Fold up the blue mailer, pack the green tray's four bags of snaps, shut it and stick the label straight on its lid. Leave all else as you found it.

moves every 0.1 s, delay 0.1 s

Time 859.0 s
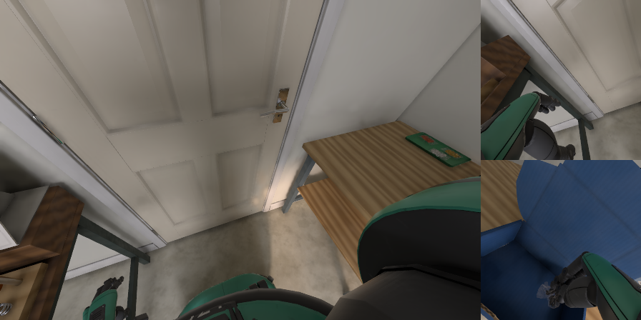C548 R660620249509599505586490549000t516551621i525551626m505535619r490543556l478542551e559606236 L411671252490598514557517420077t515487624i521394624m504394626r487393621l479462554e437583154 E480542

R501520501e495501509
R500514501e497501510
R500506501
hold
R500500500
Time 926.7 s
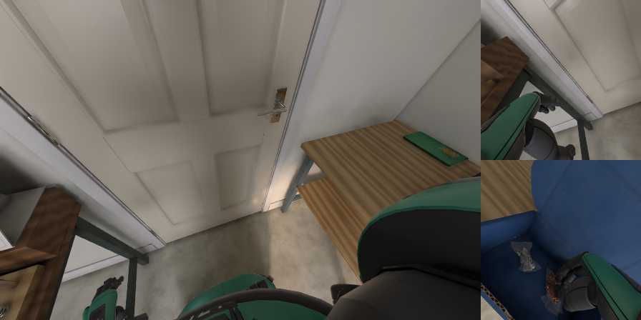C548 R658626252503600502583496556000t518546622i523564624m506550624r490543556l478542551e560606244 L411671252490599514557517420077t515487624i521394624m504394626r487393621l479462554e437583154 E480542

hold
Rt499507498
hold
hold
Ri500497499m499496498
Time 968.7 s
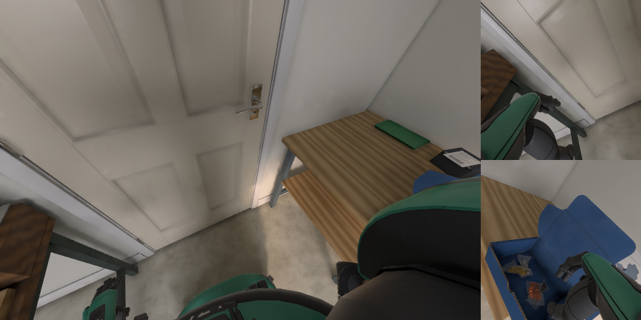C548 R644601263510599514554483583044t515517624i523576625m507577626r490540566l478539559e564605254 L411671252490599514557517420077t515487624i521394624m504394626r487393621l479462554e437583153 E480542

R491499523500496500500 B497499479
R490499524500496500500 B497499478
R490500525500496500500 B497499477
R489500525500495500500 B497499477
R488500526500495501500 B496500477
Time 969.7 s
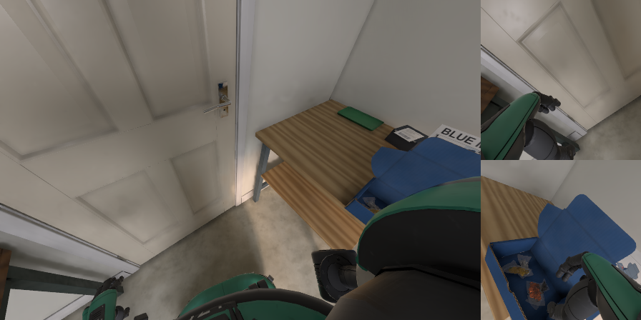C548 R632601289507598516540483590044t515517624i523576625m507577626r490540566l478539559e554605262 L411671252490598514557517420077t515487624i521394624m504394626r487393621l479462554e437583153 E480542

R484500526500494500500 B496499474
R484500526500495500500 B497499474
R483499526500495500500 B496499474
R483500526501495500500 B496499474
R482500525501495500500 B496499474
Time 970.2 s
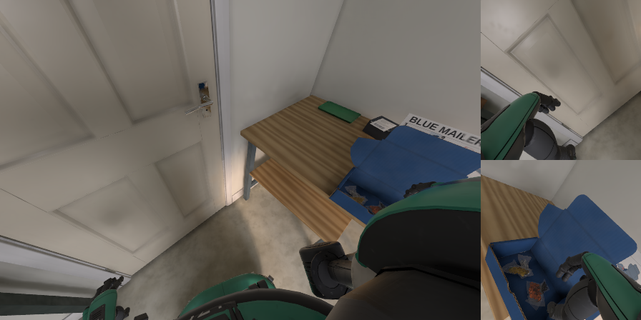C548 R623601302506599516531483594044t515517624i523576625m507577626r490540566l478539559e548604265 L411671252490599514557517420077t515487624i521394624m504394626r487393621l479462554e437583153 E480542

R482500524500494500500 B496499474
R482499524500494500500 B496499474
R481500523500495500500e489498506 B497499475
R481500523500495500500e488497507 B497499475
R481500522500495500500 B496499476
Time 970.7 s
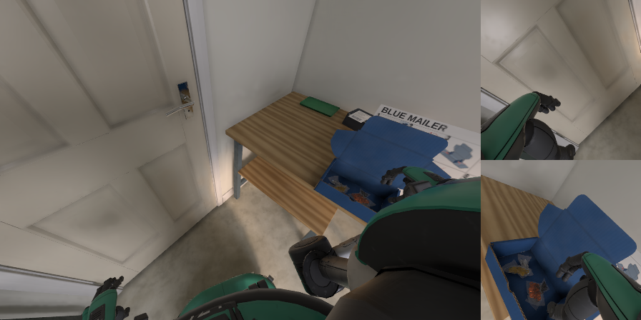C548 R613601315504599517522483596044t515517624i523576625m507577626r490540566l478539559e543603266 L411671252490598514557517420077t515487624i521394624m504394626r487393621l479462554e437582153 E480542

R482500521501495500500 B496499476
R482500519501496501500 B497500477
R482499519500496501500 B497500478
R481499519500495500500 B497499479
R482500518500495500500 B497499479
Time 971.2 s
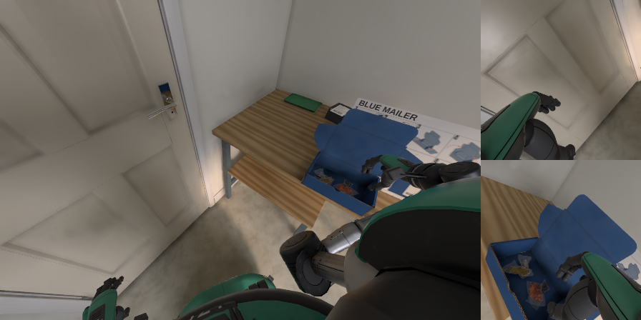C548 R604601325502599517514483598044t515517624i523576625m507577626r490540566l478539559e538602268 L411671252490599514557517420077t515487624i521394624m504394626r487393621l479462554e437583153 E480542

R484501516500496500500 B497499480
R484500515500497500500 B497499481
R484499513501497500500 B497499482
R485499513501496500500 B497500483
R486500512500497500500 B498500485
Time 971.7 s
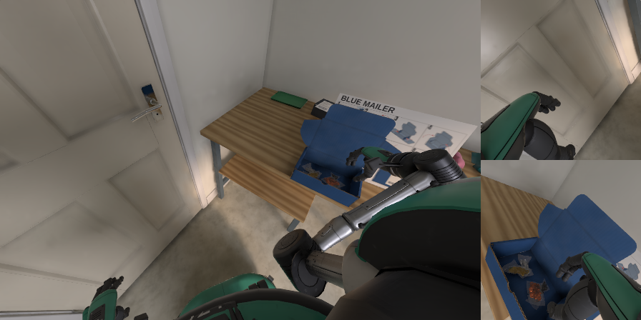C548 R596601333501598517508483598044t515517624i523576625m507577626r490540566l478539559e534602268 L411671252490599514557517420077t515487624i521394624m504394626r487393621l479462554e437583154 E480542

R487500511500497500500e493497504 B498499486
R488500510500497500500 B498499487
R490500509 B498499488
R491500508500498500500 B499500489
R491499507500498500500 B499500491
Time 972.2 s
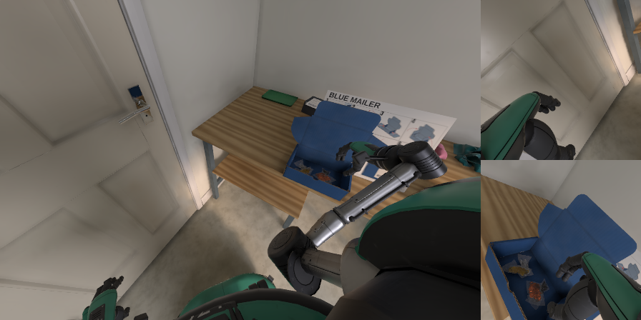C548 R589601339501598517503483598044t515517624i523576625m507577626r490540566l478539559e531600269 L411671252490599514557517420077t515487624i521394624m504394626r487393621l479462554e437582153 E480542

R492499506500498500500 B499500492
R493500504 B499500493
R496500503500499500500 B499500494
R497500503 B499500496
R498499502
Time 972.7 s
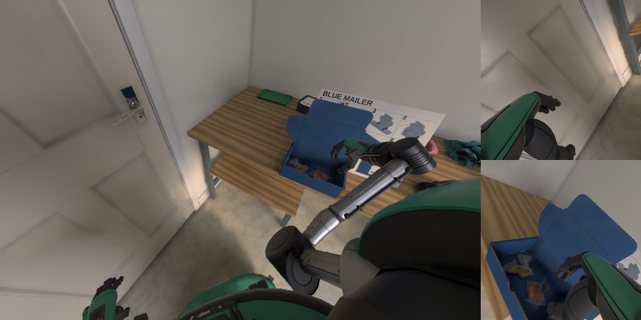C548 R586601341500599517500483599044t515517624i523576625m507577626r490540566l478539559e530600269 L411671252490599514557517420077t515487624i521394624m504394626r487393621l479462554e437582154 E480542

hold
R498499501 B501499497
R494500503500499500500 B501499493
R490500505500497500500 B502498488
R485500506500496500500 B503498484
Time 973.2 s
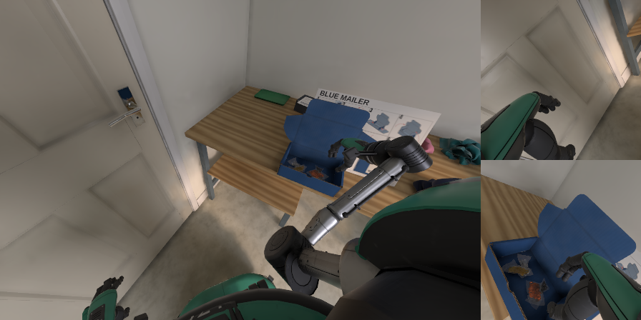C548 R584601342500599517499483598044t515517624i523576625m507577626r490540566l478539559e529600269 L411671252490599514557517420077t515487624i521394624m504394626r487393621l479462554e437582153 E480542

R482500506500496500500 B504497482
R482501507500496501500 B504498481
R483500506500496501500 B504498482
R485500505500497500500 B503498484
R489499503500498500500 B502498488
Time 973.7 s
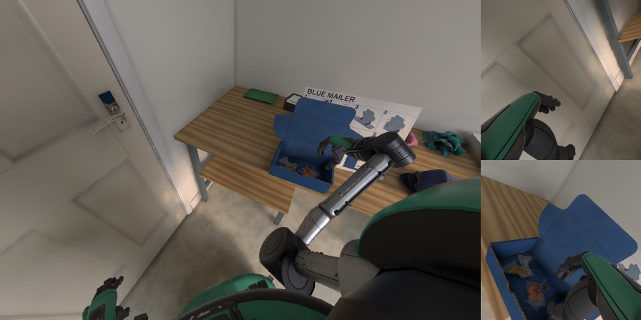C548 R575601345498599517492483598044t515517624i523576625m507577626r490540566l478539559e526599267 L411671252490599514557517420077t515487624i521394624m504394626r487393621l479462554e437582153 E480542

R495499501 B501499493
hold
hold
hold
B501500497
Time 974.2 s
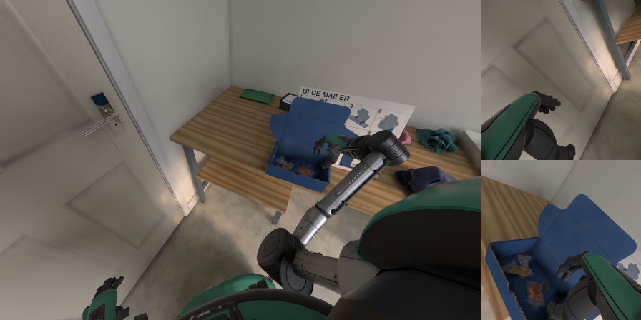C548 R573601346498598517491483598044t515517624i523576625m507577626r490540566l478539559e525599267 L411671252490599514557517420077t515487624i521394624m504394626r487393621l479462554e437583154 E480542

B502499488
B504497476
B507495464
B509494453
B510493443
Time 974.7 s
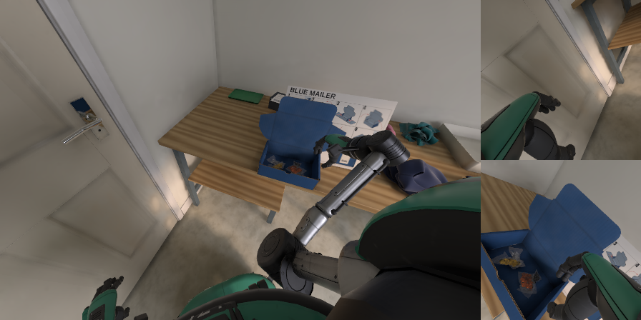C548 R573601346498598517491483598044t515517624i523576625m507577626r490540566l478539559e524599267 L411671252490598514557517420077t515487624i521394624m504394626r487393621l479462554e438583152 E480542

B512492434
B513491427
B514491423
B514490420
B515490418
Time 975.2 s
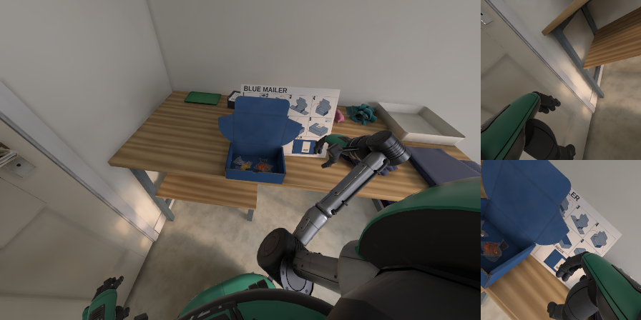C548 R573601346498598517491483598044t515517624i523576625m507577626r490540566l478539559e523599267 L411671252490599514557517420077t515487624i521394624m504394626r487393621l479462554e438583151 E480542

B515490419
B514491423
B513491428
B512492435
B510493444
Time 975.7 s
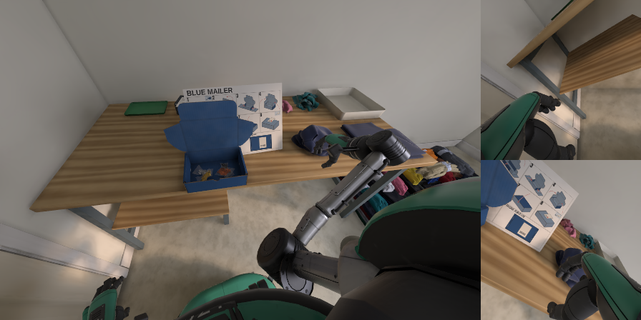C548 R573601346498598517491483598044t515517624i523576625m507577626r490540566l478539559e524599267 L411671252490599514557517420077t515487624i521394624m504394626r487393621l479462554e438582151 E480542

B508494454
B507496465
B505497477
B502499489
hold
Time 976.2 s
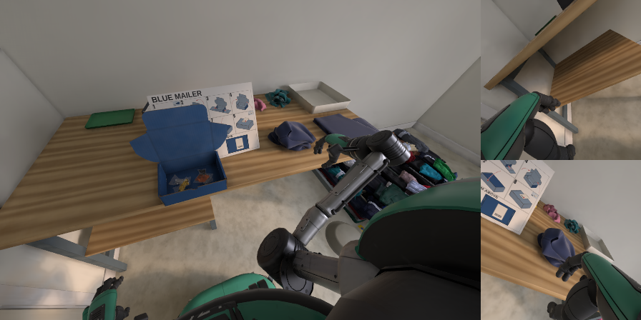C548 R573601346498599517491483598044t515517624i523576625m507577626r490540566l478539559e525599267 L411671252490599514557517420077t515487624i521394624m504394626r487393621l479462554e437582153 E480542

hold
hold
hold
hold
R500499501
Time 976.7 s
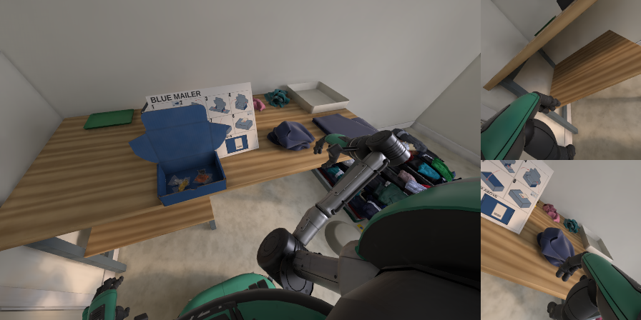C548 R573601346498598517491483598044t515517624i523576625m507577626r490540566l478539559e525599267 L411671252490599514557517420077t515487624i521394624m504394626r487393621l479462554e437582154 E480542

R498495504501499500500
R494487510504498499500e505501503
R490478517507497499500e510502504
R483469524509495499500e514502506
R476461529511493499500e518502509
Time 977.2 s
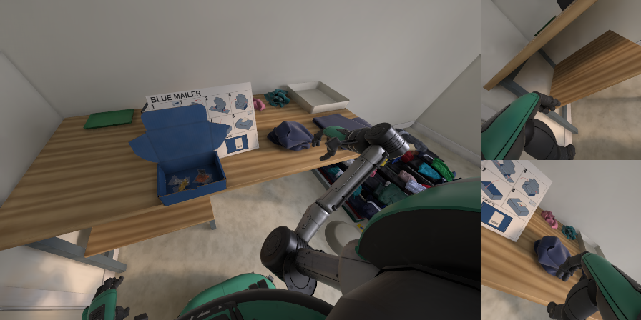C548 R570596350499598522488478597044t515517624i523576625m507577626r490540566l478539559e527599268 L411671252490599514557517420077t515487624i521394624m504394626r487393621l479462554e437582154 E480542

R466456530512491498500e521502510
R456454528512489498500e524502511
R445454524512487499500e526501511
R435459518511484499500e529500511
R427467510508482499500e531499511
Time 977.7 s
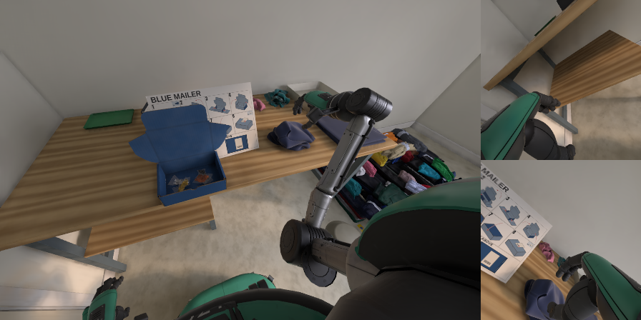C548 R547572366495591542468459586044t515517624i523576625m507577626r490540566l478539559e538600274 L411671252490599514557517420077t515487624i521394624m504394626r487393621l479462554e437582154 E480542

R422479500505481499500e532497510
R420493491502480499500e532496508
R421509481498480498500e533495507
R427522473494481497500e532494506
R436534467491482496500e531493505
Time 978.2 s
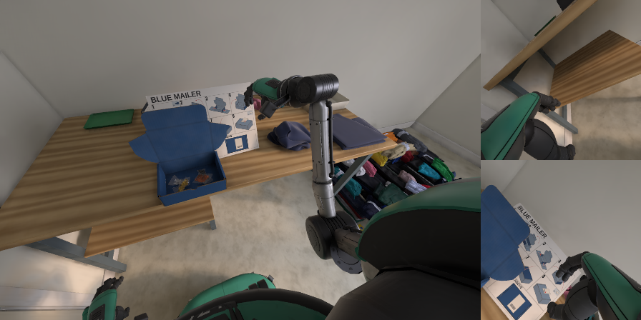C548 R507567362485590541440459569044t515517624i523576625m507577626r490540566l478539559e555598280 L411671252490599514557517420077t515487624i521394624m504394626r487393621l479462554e437582154 E480542

R448542464489484496500e529492504
R459546462487487496500e527492503
R470546462487490496500e524492502
R480544465487492495500e521492501
R488539470489494495500e517493501
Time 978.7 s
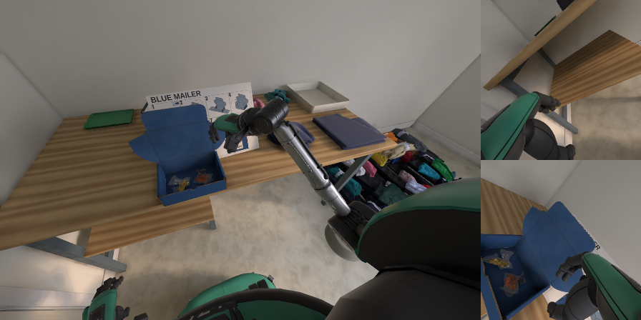C548 R485590342487597518422479559044t515517624i523576625m507577626r490540566l478539559e569594282 L411671252490599514557517420077t515487624i521394624m504394626r487393621l479462554e437582154 E480542

R493530477491496496500e513495500
R497520484494498498500e509497500
R499509492497499499500e505498500
hold
hold
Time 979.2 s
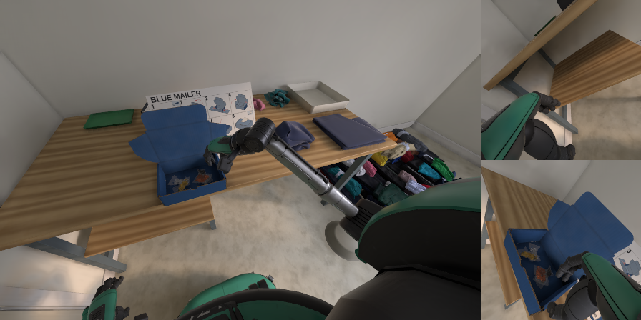C548 R482602333492599506419490557044t515517624i523576625m507577626r490540566l478539559e575591282 L411671252490599514557517420077t515487624i521394624m504394626r487393621l479462554e437583154 E480542

R500500500
hold
Rt503501500i501503500
Rt527515499i501516500m500510502r500500502l501500501
Rt548536487i503545490m500528502r499506531l501498511
Rt548556470i502555479m499560489r494545554l493518538
Rt522564457i501543477m498561478r494590536l485559540
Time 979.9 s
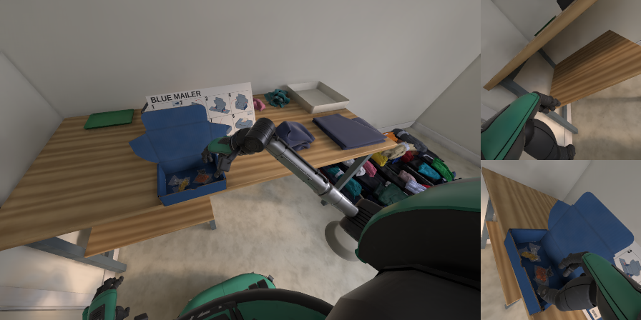C548 R482602333492599506419490557046t543531623i525596625m507589628r489539575l479538563e575591282 L411671252490599514557517420077t515487624i521394624m504394626r487393621l479462554e437583154 E480542

Rt490554461i500523482m498539480r496592501l479578514
Rt484531477i500510490m499514488r495558478l487560490
Rt494509493i500501499m499506493r499512492l494523488
Rt498498504i501492507m500483512r499494504l497506495
Rt494489513i502485513m500428518r502455519l501484510
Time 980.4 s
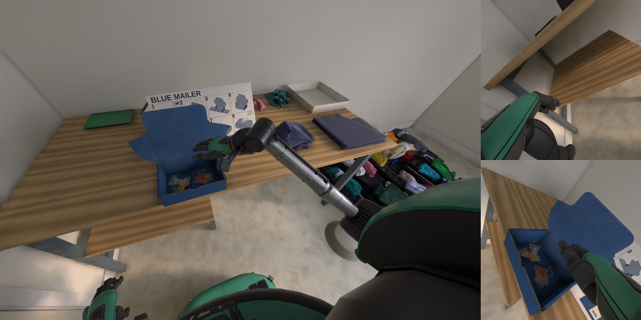C548 R482602333492599506419490557029t560601576i526641600m504650605r483637605l459616591e575591282 L411671252490599514557517420077t515487624i521394624m504394626r487393621l479462554e437583154 E480542

Rt484483516i502475518m501395484r506412496l512440508
Rt477482514i502480513m501417447r506413456l520422476
Rt482488506m501464447r503450441l515444455
Ri500493503r501488461l509483458
Rt497497500m500499493r501500487
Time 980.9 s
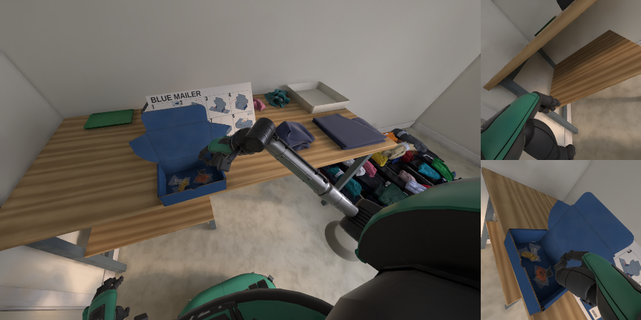C548 R482602333492599506419490557000t535581594i529614620m505539572r490537568l477536566e575591282 L411671252490599514557517420077t515487624i521394624m504394626r487393621l479462554e437583154 E480542

Rt499498500m500501494r500501494
Rt500498500r500501496l500500498 Lt503499500i500498499
Lt526488499i501493497m500493499r500498499l500500501
Lt548463488i503478488m500477494r499488496l500503512
Rt499500500 Lt550442471i504471481m500462485r497478490l494486541
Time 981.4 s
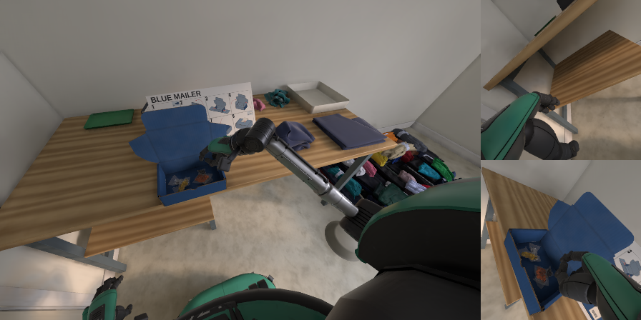C548 R482602333492599506419490557000t533578594i529610621m506540564r490538559l478537555e575591282 L411671252490599514557517420076t532480625i522389622m504390625r487392621l479462555e437582154 E480542

Lt523432457i504475480m501467484r496470481l483442545
Lt491442459m501481487r496479485l477418517
Lt483466476m501490489r498490492l485436493
Lt493490493i501497497m500496496r499494494l497470484
Lt497503506i501505505m500520514r500503502
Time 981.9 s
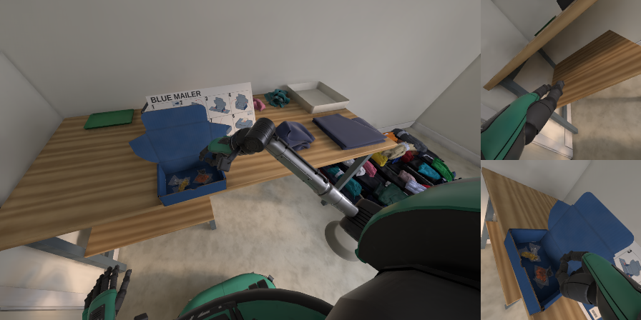C548 R482602333492599506419490557000t532578594i529610621m506540564r490538559l478537554e575591282 L411671252490599514557517420028t559398575i526360600m505349605r483360602l459385592e437582154 E480542

Lt493512514i502517514m500571522r502546520l503516510
Lt484517516i502522517m501604486r506593502l511561511
Lt477518513i501523514m501582443r507593455l517579479
Lt482512505m501537442r505552439l514557454
Lt490504500i500508504l509519458
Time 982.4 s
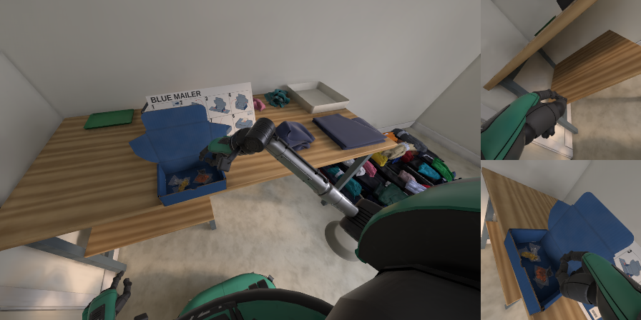C548 R482602333492599506419490557000t532578594i529610621m506540564r490538559l478537554e575591282 L411671252490599514557517420000t539417594i529385619m506460581r490462584l473457586e437582154 E480542

Lt497503500i500503502m500499492
Lt500502502r500499496l500499494
L499496503499504500500
L499488508497511500500t500501500r500500499
L498481512495516500500t500501499
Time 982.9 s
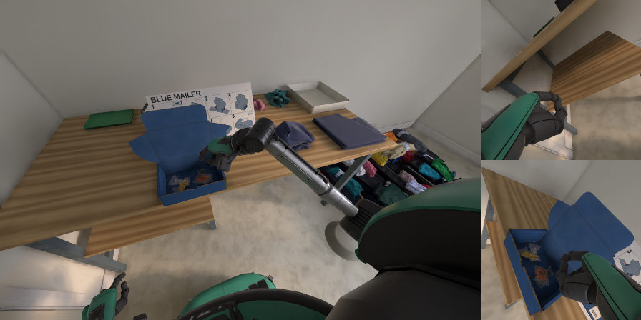C548 R482602333492599506419490557000t532578594i529610621m506540564r490538559l478537554e575591282 L411670253491599514554517417000t533421595i528390622m505459564r490462558l478462555e435582154 E480542

L498479514494519500500t499501499l501500500
L498479515494520500500
L498478516494520500500
L499478516494519500500
L499478518494519499500
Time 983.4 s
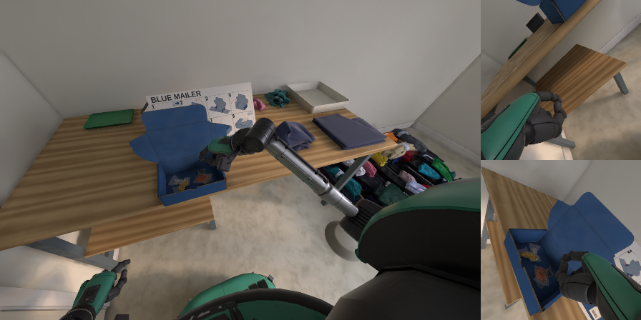C548 R482602333492599506419490557000t532578594i529610621m506540564r490538559l478537554e575591282 L410659260493600506522507403000t533422594i528390622m505459564r490462558l478462555e404571160 E480542

R491502503498498498500 L499479519494519499500
R473508508494495492500 L498478519494519500500
R463518511492493489500 L498478520494519500500
R468531511494494491500 L497479521493519500500
R480543508496497495500 L497479521494519500500
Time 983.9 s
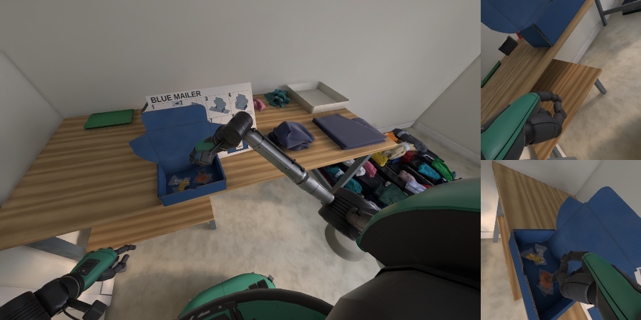C548 R472607335503600498414503552000t532578594i529610621m506540564r490538559l478537554e564590289 L410648269494600497488496401000t533422594i528390622m505459564r490462558l478462555e382555179 E480542

R490551505499499498500 L499478521494519499500
R496550503 L500478522494519499500
R499540502 L500479524494519499500
R500530501 L500478525495518499500
R501525500 L499475527496516499500
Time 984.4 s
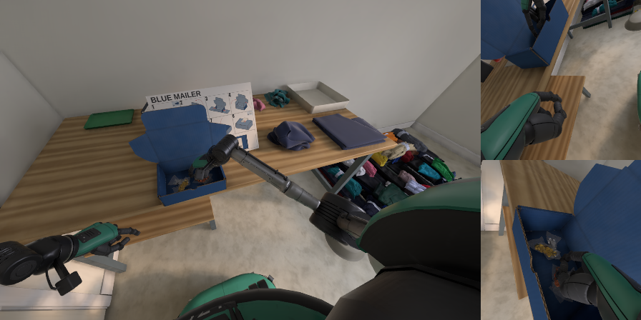C548 R468630338506600496414507550000t532578594i529610621m506540564r490538559l478537554e558593288 L409638280492599488456486412000t533422594i528390622m505459564r490462558l478462555e378555189 E480542

R501520500 L498470529498512499500
R501511499 L496464533501506498500
R502510499 L492461536503502497500
Ri500498501 L488461538503500497500
L486462538503500497500
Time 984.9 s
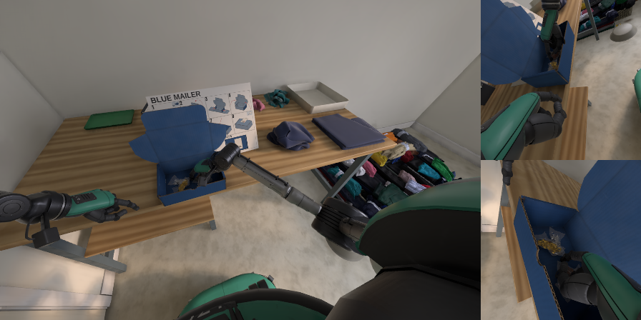C548 R467635338503600498413504550000t532578594i529612620m506540564r490538559l478537554e559594286 L407622295493599489443487419000t533422594i528390622m505459564r490462558l478462555e379564201 E480542

L482462537504501498500
Ri500498501 L478463537504502498500
L475464538504503498500
L479472531503503498500
L488485517501502499500
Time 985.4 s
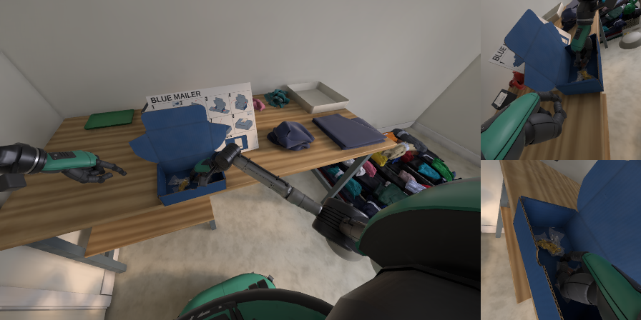C548 R467635338502600498413503550000t532578594i529611621m506540564r490538559l478537554e559594285 L396601316497600497440496420000t533422594i528390622m505459564r490462558l478462555e381566217 E480542

Ri500498501
Ri500498501 L499500501500500500500
L499501501
Ri500497501
hold
hold
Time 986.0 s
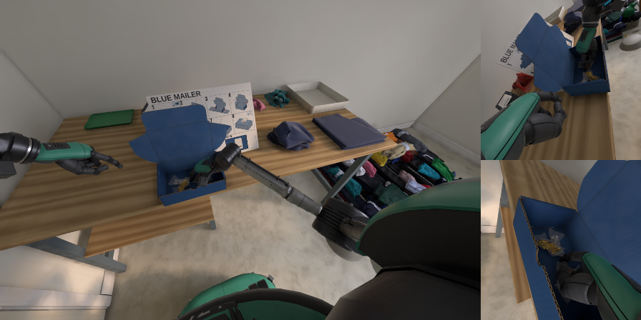C548 R468635338502600498413503550000t532578594i529610621m506540564r490538559l478537554e559594285 L395599319498600497439496421000t533422594i528390622m505459564r490462558l478462555e381566222 E480542

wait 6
Ri500497502
hold
Ri500496501
Ri500498500
hold
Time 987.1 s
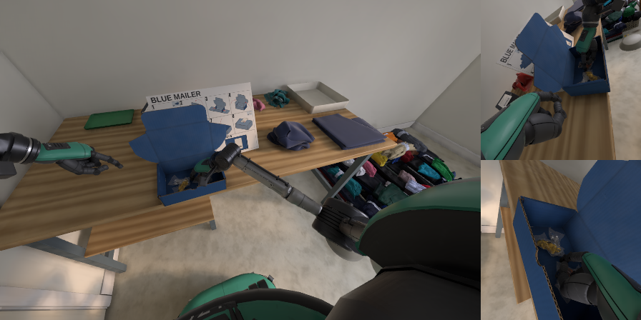C548 R467635338502600498413503550000t532578594i529610622m506540564r490538559l478537554e559594285 L395599319498600497439496421000t533422594i528390622m505459564r490462558l478462555e381566222 E480542

Ri499497501
hold
Ri499496502
hold
Ri500496502
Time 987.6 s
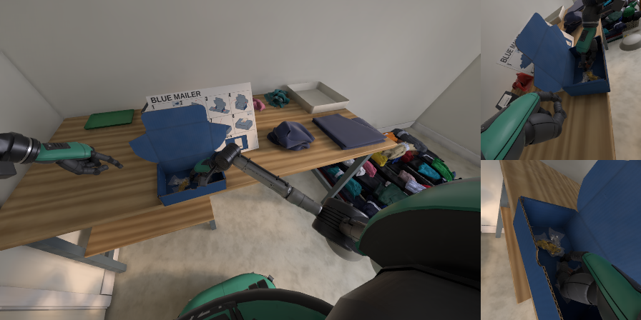C548 R467635338502600498413503550000t532578594i529610621m506540564r490538559l478537554e559594285 L395599319498600497439496421000t533422594i528390622m505459564r490462558l478462555e381566222 E480542

hold
hold
hold
L494499510498507502500
L489498520496513504500
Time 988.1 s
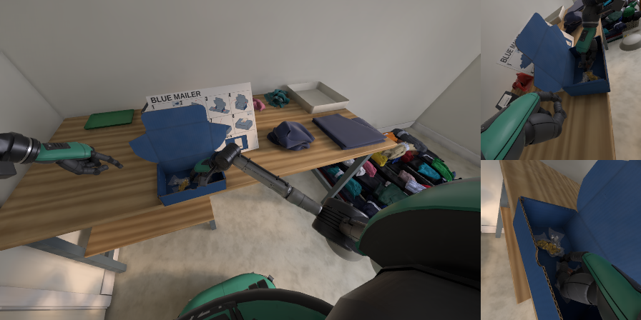C548 R467635338502600498413503550000t532578594i529610622m506540564r490538559l478537554e559594285 L395599319498600497439496421000t533422594i528390622m505459564r490462558l478462555e381566222 E480542

Ri500496501 L488501529496513503500
L489506533497509502500
L490511536
L492514537
L501513532500500501500
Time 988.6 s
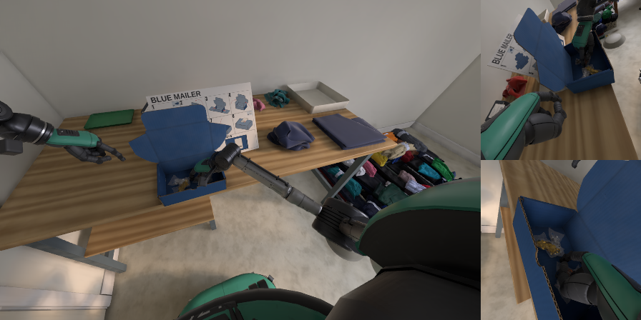C548 R467635338502600498413503550000t532578594i529610621m506540564r490538559l478537554e559594285 L390600330493600493426490433000t533422594i528390622m505459564r490462558l478462555e388563242 E480542

L511509524
L518505516
L519504509
L515502499
L508501490
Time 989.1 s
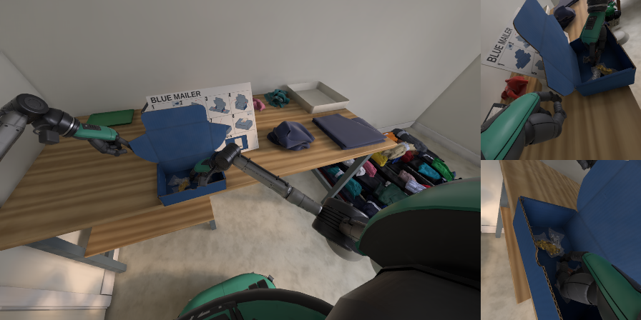C548 R467635338502600498413503550000t532578594i529610621m506540564r490538559l478537554e559594285 L395604343492599493426489433000t533422594i528390622m505459564r490462558l478462555e395561253 E480542

L504500485
L505501484
L506501485
L508501486i501500500
L511500489
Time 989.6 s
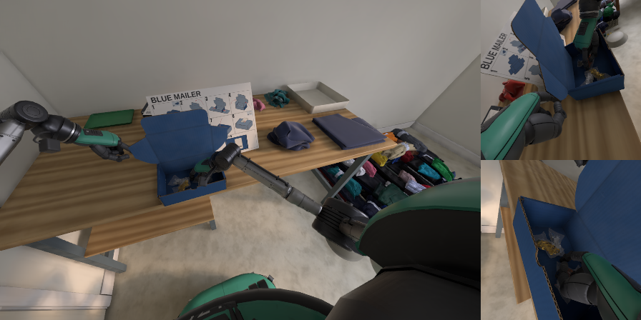C548 R467635338502600498413503550000t532578594i529610621m506540564r490538559l478537554e559594285 L399604336492599493427489433000t533422594i528390622m505459564r490462558l478462555e391566244 E480542

L514499492i502500499
L516498495
L518499497i503498498
Ri500496502 L518499499i503496499
L518500501i503495499e500500500
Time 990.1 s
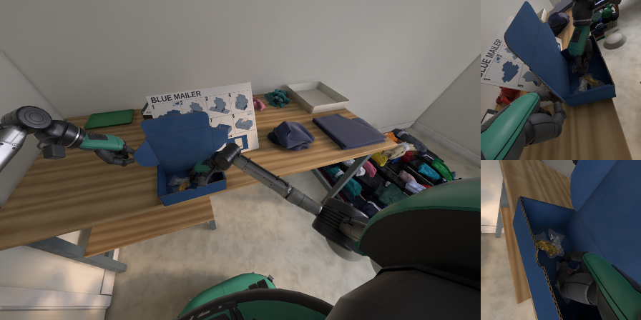C548 R468635338502600498413503550000t532578594i529610621m506540564r490538559l478537554e559594285 L406604332492599493427489433000t533422594i527394622m505459564r490462558l478462555e390568240 E480542

L518500503i503495499
L518500505i503495498
L517500508
L516500510i502495498
L513500513i502495498
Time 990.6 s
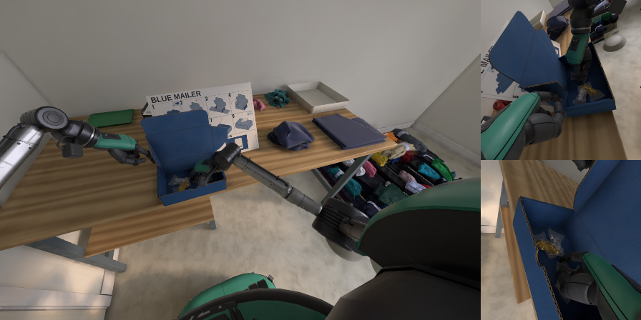C548 R467634338502600498413503550000t532578594i529610622m506540564r490538559l478537554e559594285 L415604333492599493427489433000t533422594i529392622m505459564r490462558l478462555e391569242 E480542

L511500515i501495498
L508499517
Ri500496501 L504499515i500495498
L496500501i499496498
L488501483
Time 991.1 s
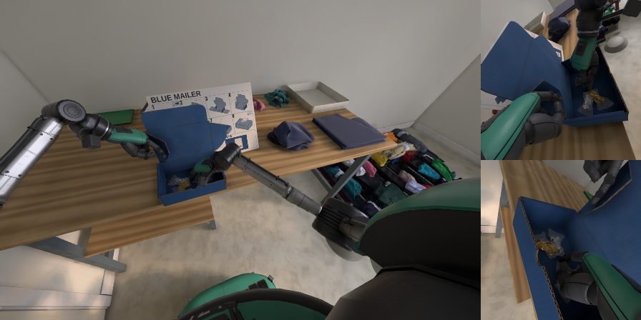C548 R467634338502600498413503550000t532578594i529610621m506540564r490538559l478537554e559594285 L420603339492599493426489433000t533422594i531390621m505459564r490462558l478462555e395568248 E480542

L479500473
L472498471i498499499
L466495471i499500500
Ri499496502 L464493474i499503501
L475495484i500503502
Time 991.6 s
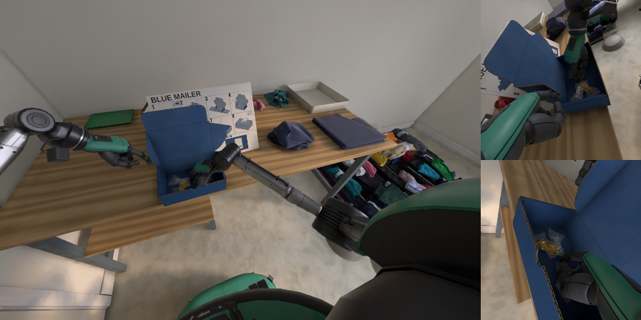C548 R467635338502600498413503550000t532578594i529610621m506540564r490538559l478537554e559594285 L409602327492599493426490433000t533422594i529387619m505459564r490462558l478462555e387568236 E480542

L489498494
hold
hold
hold
L499501501500500500500
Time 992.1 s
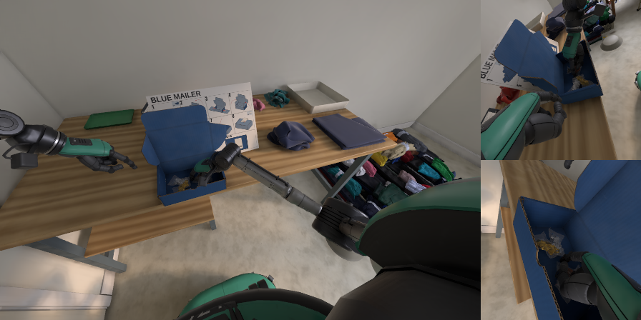C548 R467634338502600498413503550000t532578594i529610622m506540564r490538559l478537554e559594285 L402600322492599493426490433000t533422594i529390621m505459564r490462558l478462555e385567231 E480542

R501501499i500495501
R502489498
R503475497
R504464495i501500500
R507459492i500503499 L508500496501496500500
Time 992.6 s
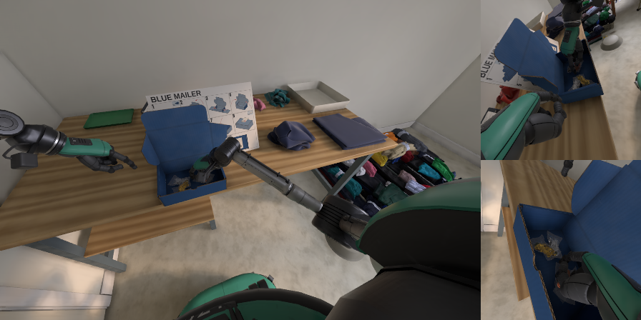C548 R469628337505600497414506550000t532578594i529606622m506540564r490538559l478537554e560593286 L403600322493599493426490433000t533422594i529390621m505459564r490462558l478462555e385567230 E480542

R510455489i500504499 L521502491502489499500
R516455491499499499500 L530503487502484498500
R524459496500497500500 L534503486503482498500
R533468506500494501500 L535503486503482498500
R540479516500491502500 L536503486503482497500
